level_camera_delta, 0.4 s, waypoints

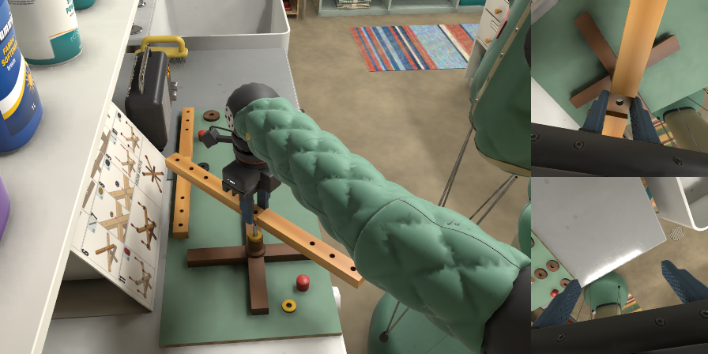R -5 499 1390, 0 100 0, 24 0 97, 110. L -14 631 634, 0 100 0, 65 0 76, 30. Camera 769, 0 66 75, 100 -1 0

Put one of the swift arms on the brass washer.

R500500500500500500500 L499519501501500499490
